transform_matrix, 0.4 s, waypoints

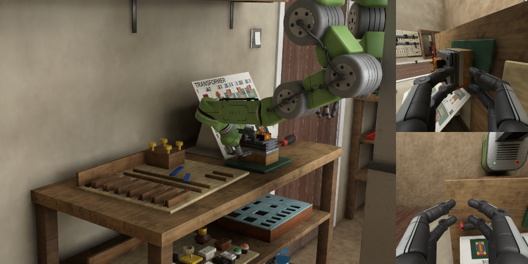R 332 -504 135, 0 0 -100, 0 100 0, 22, tips 18 -19 147, 18 19 147, -18 19 147, -18 -19 146. L 410 -51 84, 0 -82 -57, 0 57 -82, 22, tips 19 19 147, 18 -19 146, -18 -19 147, -18 19 147. Base. Camera -523 1484 536, 58 -78 -22, -80 -60 2
right matrix: -1.000 0.002 -0.002 0.332 0.002 1.000 -0.001 -0.504 0.002 -0.001 -1.000 0.135; gripper: 0.022; thumb: 0.018 -0.019 0.147; index: 0.018 0.019 0.147; middle: -0.018 0.019 0.147; ring: -0.018 -0.019 0.146
left matrix: -1.000 0.001 -0.003 0.410 0.003 0.568 -0.823 -0.051 0.001 -0.823 -0.568 0.084; gripper: 0.022; thumb: 0.019 0.019 0.147; index: 0.018 -0.019 0.146; middle: -0.018 -0.019 0.147; ring: -0.018 0.019 0.147
base: 0.000 0.000 0.000

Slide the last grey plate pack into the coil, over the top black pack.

right matrix: -1.000 0.002 -0.002 0.332 0.002 1.000 -0.002 -0.504 0.002 -0.002 -1.000 0.135; gripper: 0.023; thumb: 0.018 -0.020 0.146; index: 0.018 0.020 0.147; ring: -0.018 -0.019 0.147
left matrix: -1.000 0.003 -0.001 0.411 0.003 0.636 -0.772 -0.062 -0.001 -0.772 -0.636 0.083; index: 0.018 -0.020 0.146; middle: -0.018 -0.019 0.146
